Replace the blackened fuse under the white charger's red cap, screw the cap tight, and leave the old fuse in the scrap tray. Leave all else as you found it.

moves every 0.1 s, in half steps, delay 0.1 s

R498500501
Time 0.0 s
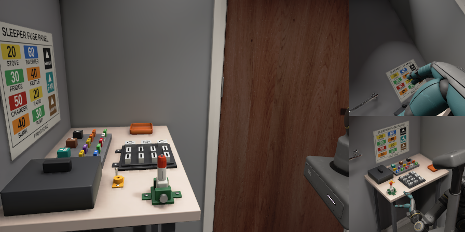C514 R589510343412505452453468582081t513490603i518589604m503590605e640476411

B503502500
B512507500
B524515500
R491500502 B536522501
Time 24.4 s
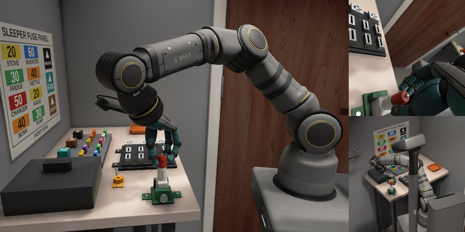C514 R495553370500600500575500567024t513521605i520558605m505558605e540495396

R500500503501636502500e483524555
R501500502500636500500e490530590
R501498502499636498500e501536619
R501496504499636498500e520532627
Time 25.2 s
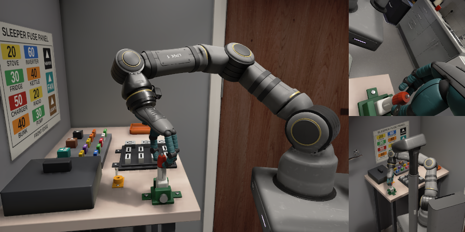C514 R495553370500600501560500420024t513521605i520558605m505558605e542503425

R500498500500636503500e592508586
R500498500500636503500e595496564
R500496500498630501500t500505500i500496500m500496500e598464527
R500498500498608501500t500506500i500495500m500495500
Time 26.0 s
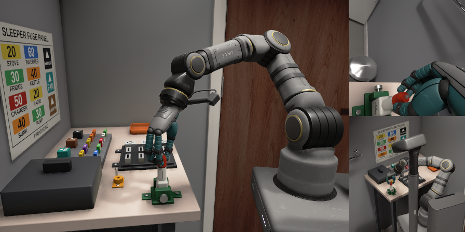C514 R495552370499600500439500421014t512526605i521552606m505552606e571493438

R498500501499490498500t501506498m500498498
R500500500500470500500t502511497i499497499m500496498
R498500501500442500500t502513496i499495498m500495498
R500500500500408500500
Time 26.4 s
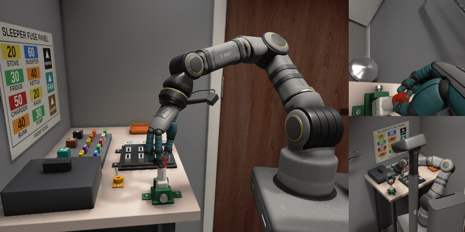C514 R495552370500600500446500416013t512526605i520551606m505552605e570495439

R500500500502382499500e383620527
R500500500502368499500t501511497
R500500500502364499500
R500500500500364500500
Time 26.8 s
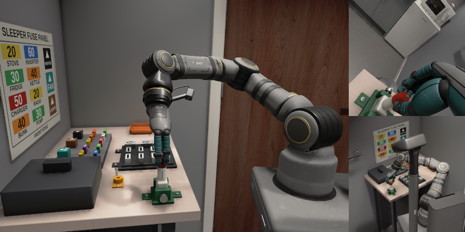C514 R495552370500600500513500401012t513527604i520551605m505552605e553512444

R500500500500362500500
R500500500502362499500
R502500499502366499500e432502396
R502502499502374499500e467446392
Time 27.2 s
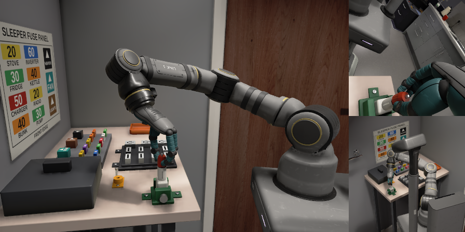C514 R495552370500600500582500443012t513527604i520551605m505551605e535520430

R502502499502382499500e505390379
R502500499503386500500t499511497e533366363
R500496500501386502500e545386369
R500496503498382501500e543424403
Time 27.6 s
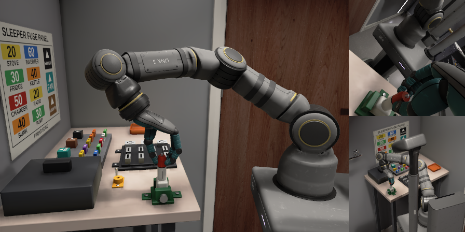C514 R495553370501600501599499512012t514526605i520551605m505550604e533506409

R500496503498374501500
R501498502500368500500
R501498502501364502500
R501498502501362502500
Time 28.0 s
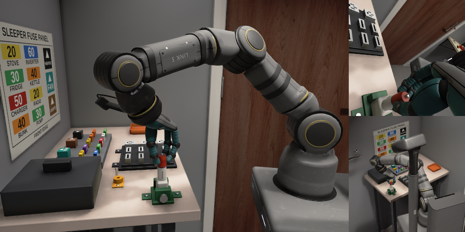C514 R495552370500600500563500577012t513526605i520551605m505551605e539495397

R501498502501362502500
R501498502500362500500
R500498500500362500500t498511496
R501498502500374500500
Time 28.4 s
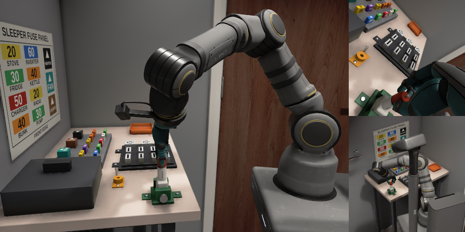C514 R495552370500600500485500599012t513527605i520551605m505551605e551486399

R501498502501398502500e612456496
R500498503501422502500e593470488
R500502503500436500500e560486513
R500502503500438500500
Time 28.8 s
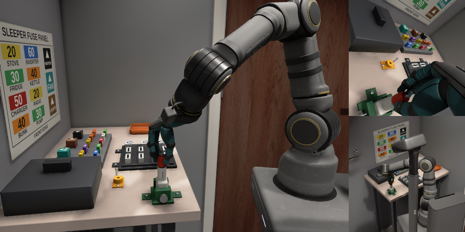C514 R495552370500600500431500572012t511527604i520551605m505552605e570478400

R500500503499418498500
R500498503497392500500
R500496503497372500500e493576678
R500498503498368501500t501508498i499496499m500496498
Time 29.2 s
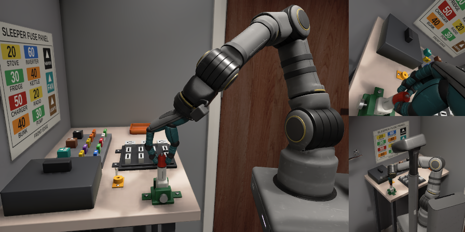C514 R495552370501600501404501526012t511527604i520551605m505552605e572480416

R498498501498386501500t500503499i500498499m500498499
R498498501498410501500t500499500i500501500m500501500
R498498501498444501500t500499500
Rt500499500i500502500m500502500
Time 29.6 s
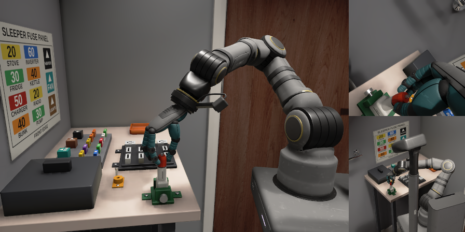C514 R495552370500600500408500461015t511525604i520552605m505553605e570497440

Rt500498500i500503500m500503500
Rt500496500i500505500m500505500
Rt500496500
Rt501497500m500502500
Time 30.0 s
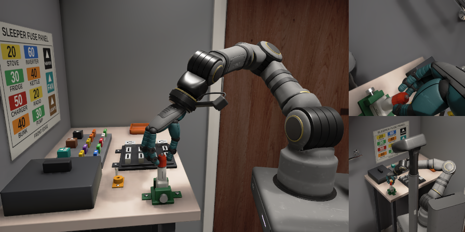C514 R495552370500600500411500455022t511523604i520556605m505557605e569501444

R500500500500516500500
R500500500500540500500e517450460
R500500500502576499500
R500500500502606499500
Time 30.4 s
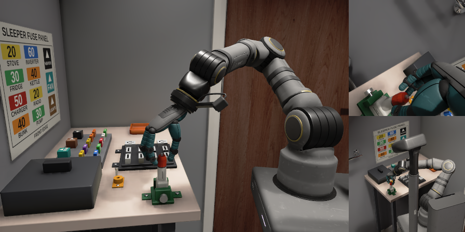C514 R495552370500600500405500468025t512521604i520558605m505558605e570498441

R498500501500626500500
R498502501500634500500e508418327
R498502501500618503500
R500498500501592502500
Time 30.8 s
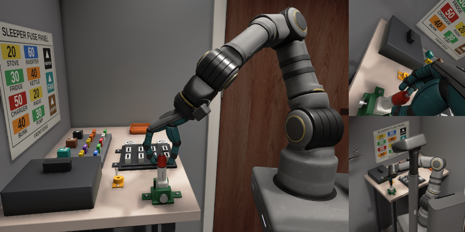C514 R495553370502600500409501541025t512521604i520558605m505558605e572481418

R500494500500572503500e492488412
R498494501500562503500
R498498501500568500500
R497502502500590500500
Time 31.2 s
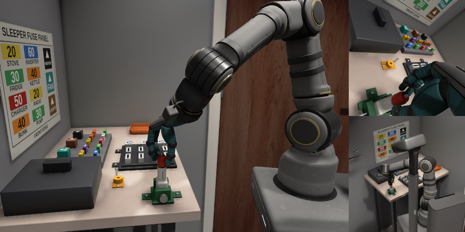C514 R495552370499600500437500578025t512521604i520558605m505558605e571477399

R498502501502614499500
R500504500502630499500
R501502502502634499500
R501502502502636499500
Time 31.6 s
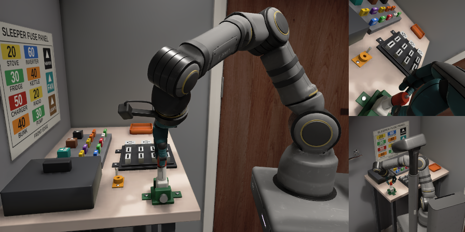C514 R495552370500600499501501600025t512521604i520558605m505558605e552485399

R501500502502634499500
R501500502500636500500
R500500503500634500500
R500500503500636500500e476528525
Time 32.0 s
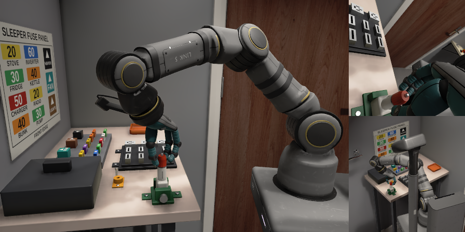C514 R495552370500600500574500567025t512521604i520558605m505558605e540494396

R500500503500636500500e480528557
R500500503500636500500e486536595
R500498503500636500500
R500498503500636500500
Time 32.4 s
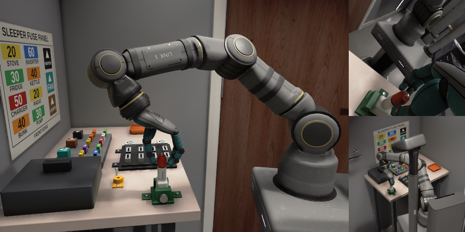C514 R495553370500600501600500490025t512521604i520558605m505558605e537499404

R501496502500636500500
R501496502498636501500e563510618
R501498502498636501500e578508611
R501498502498636501500e586508603
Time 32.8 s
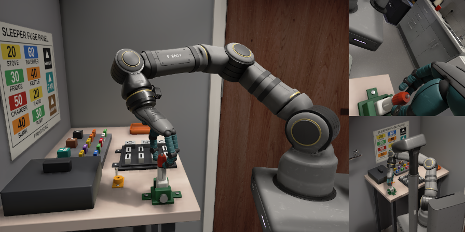C514 R495553370500600501560501420025t512521604i520558605m505558605e542503425

R501498502498636501500e593508588
R500498500500636503500e596496566
R500498500500630503500t500504500i500496500m500496500e599464526
R500498497498608501500t500505500i500495500m500495500
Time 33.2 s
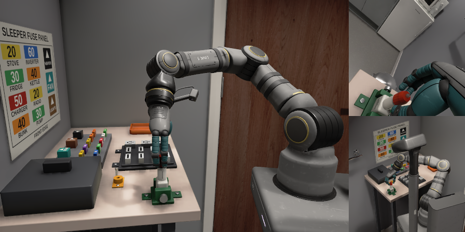C514 R495553370500600501481501402025t512521604i520558605m505558605e558504441

R502498499498580501500t500505500i500494500m500495500
R500500500498548501500t500504500i500494500m500494500
Rt500504500i500494500m500494500
Rt501500500i500499500m500499500
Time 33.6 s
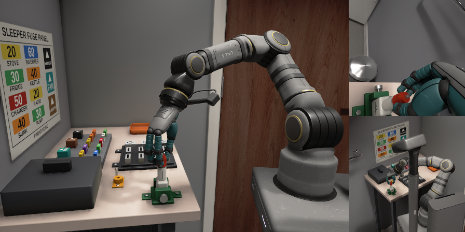C514 R495552370500600500439500421014t512525605i521551606m506552606e571494438

R500500500500492500500t501505499i499498499m500498498
R500500500500474500500t502509497i499496498m500496497
R498500501500452500500t502511496i499495498m499495497
R498498501500424500500
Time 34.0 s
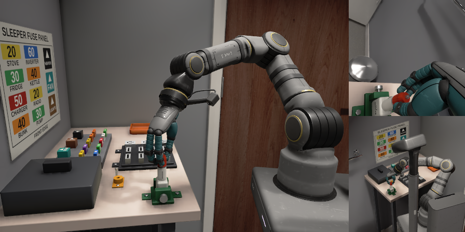C514 R495552370499600500445500417013t512526604i520550605m506552605e571494438

R500496500500400500500t501511497i499494498m500494498e401606534
R500496500502382499500
R498498501500374497500e380594477
R500496500502370499500
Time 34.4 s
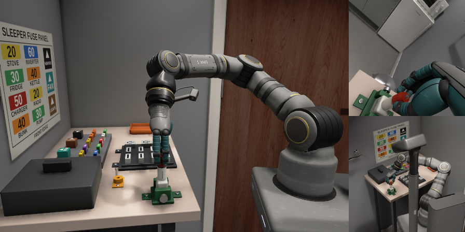C514 R495552370499600500502500400012t513526604i521550605m506551605e556510444

R500498500500368500500
R500498500500368500500
R500498500502370499500
R500498500502376499500e448488404
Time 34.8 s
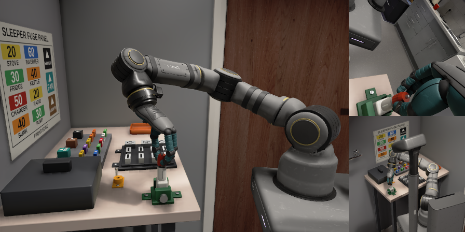C514 R495552370500600499573500432012t513526604i521550605m506551605e537520433

R502500499502384499500e480428396
R502500499503390500500e515378379
R500496500501394502500e540366363
R500492503500392503500t499511497m499496499e548392370
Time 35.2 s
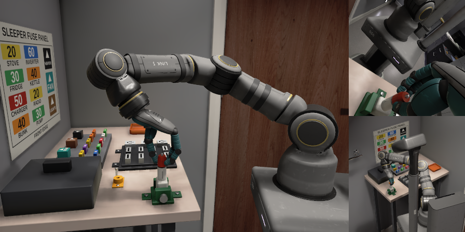C514 R495553370501600500600499497012t514526604i521550605m506550605e532511415

R500490503498384501500e544428405
R500492503500374503500e537452445
R501494502501368502500e538460477
R501496502501366502500
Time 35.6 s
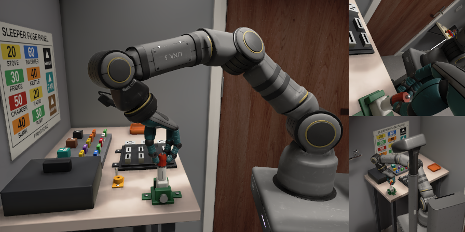C514 R495552370500600500577500563012t512526604i521550605m505551606e539496396

R500496500501366502500
R500496503500368500500
R500496503500368500500
R500496503500370500500
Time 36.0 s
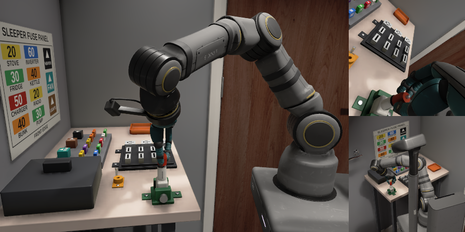C514 R495551370500600500507500600012t512526604i521550605m505551606e548488397

R501496502500374500500
R503498500500380500500
R503502500502392499500e665464407
R498504501500404500500
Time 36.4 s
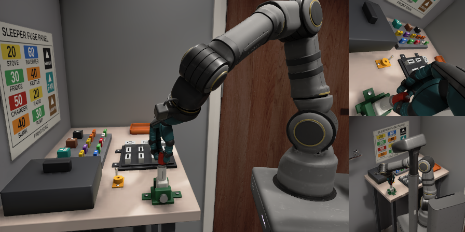C514 R495551370500600500436500577012t512526604i521550605m505551606e569478397

R496498501498410501500e604500435
R494492502497408502500e565502494
R496492501498414501500e536498528
R497496502500432503500e516498538
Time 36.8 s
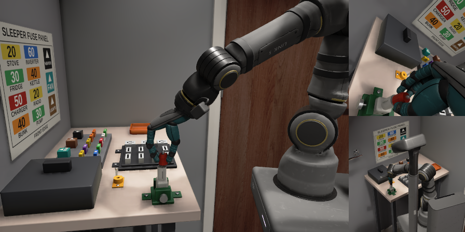C514 R495551370501600500405500530012t512526604i521550605m505551606e590476385

R497498502501450502500
R497498502500458500500
R498498504500460500500
R500500503500462500500
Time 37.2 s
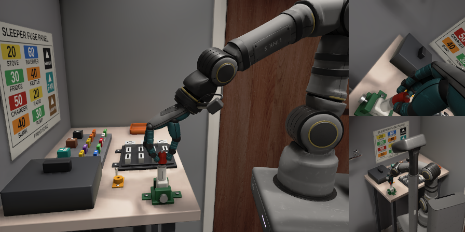C514 R495551370500600500400500498012t512526604i521550605m505551606e592476391

R500500503500464500500
R500500503500466500500e480504567
R498500501500466500500e477508570
R498498501500464500500e473514580
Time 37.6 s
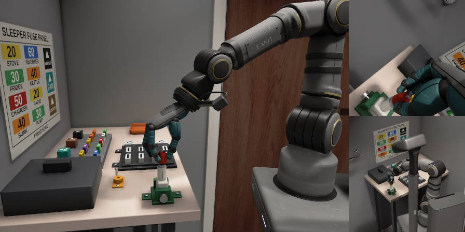C514 R495550370499600500403499476012t512526604i521550605m505551606e589476402

R498498501502462499500e465526593
R500502503500470497500e466526585
R500506503500482497500
hold
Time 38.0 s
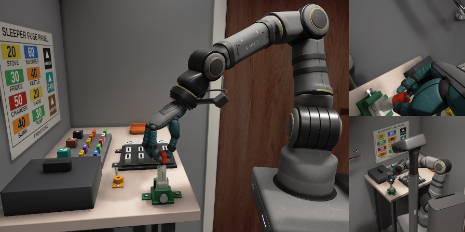C514 R495551370500600500410500457012t512526604i521550605m505551606e584479417

hold
hold
R498498501
R500488500500504500500
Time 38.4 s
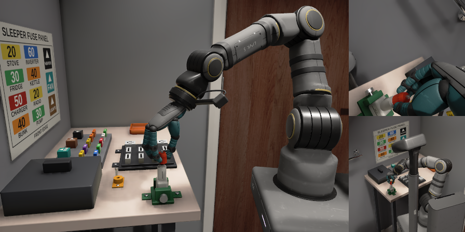C514 R495551370500600501411500455012t512526604i521550605m505551606e583480420

R500478500500508500500e506502505
R500468503500518500500e511502504
R496464511500524500500t502511497m500494497e512502506
R492478536500526500500e511506514
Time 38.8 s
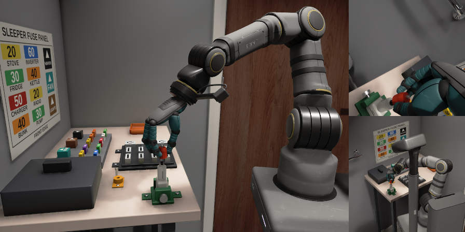C514 R495547370500600501408500461012t512526604i521550605m505551606e584480420

R487496562500526500500e507514530
R481522592500528500500e504518539
R478544601500532500500e505512524
R482574586500532500500e498492484
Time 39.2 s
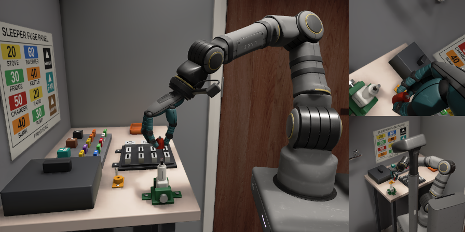C514 R492547382500600500403500477012t512526604i521550605m505551605e585482424

R487596557500532500500
R493598528500528500500
R498586511500522500500
R500562503501514502500
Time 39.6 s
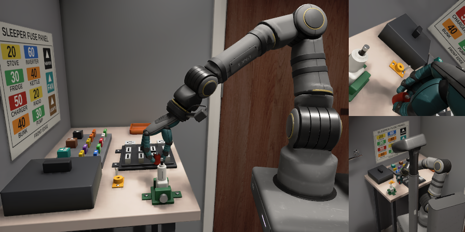C514 R490563391500600500400500496012t512526604i521550605m505551605e583479418

R501540502501508502500
R498524501
R498516501
hold
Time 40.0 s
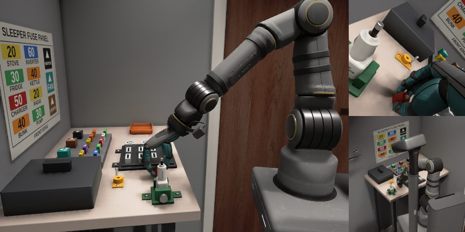C514 R491570391500600500400500501012t512526604i521550605m505551605e579477406

hold
hold
R500500503500502500500t500508498i499496499m500496499
R498500501500504500500t500503500i500499500m500499500
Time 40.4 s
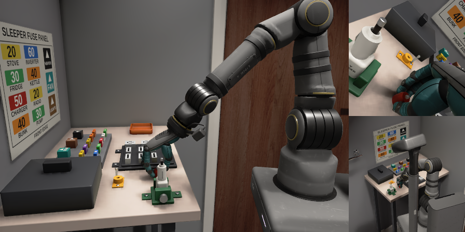C514 R491571391500600500400500501012t512526604i521550605m505551605e578477404

Rt500499500i500501500m500501500
R500500500t500499500i500501500
Rt500498500i500502500m500502500
Rt500498500i500503500m500502500
